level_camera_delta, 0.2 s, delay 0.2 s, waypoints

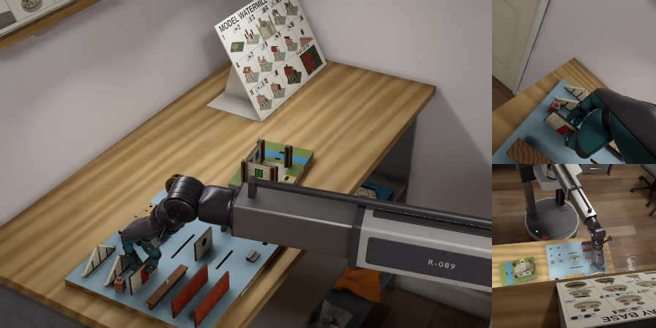R -230 1041 1175, 0 100 0, -87 0 50, 17, tips 15 32 122, 24 63 123, 7 64 122, -9 32 78, -18 32 70. Base. Camera 1954, -1 56 83, 100 2 0

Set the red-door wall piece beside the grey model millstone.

R500507500500499500497t500503500i500497499m500498501r500499499l500500501 B500500500
